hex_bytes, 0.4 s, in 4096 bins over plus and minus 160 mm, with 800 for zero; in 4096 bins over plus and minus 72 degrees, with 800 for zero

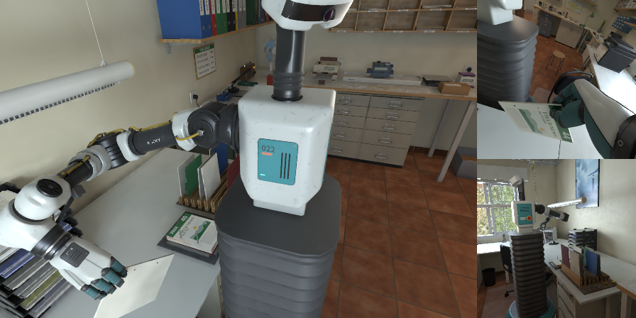R -289 517 376, 20 95 24, 87 -7 -48, 0, tips 16 40 123, 21 53 125, 4 52 125, -12 50 121, -27 55 108. Base. Camera 864, -2 51 86, 100 4 0

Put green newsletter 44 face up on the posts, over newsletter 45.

99C4FD9DA9B2985985FE7800800800800800800800800800800800800800800800800800800
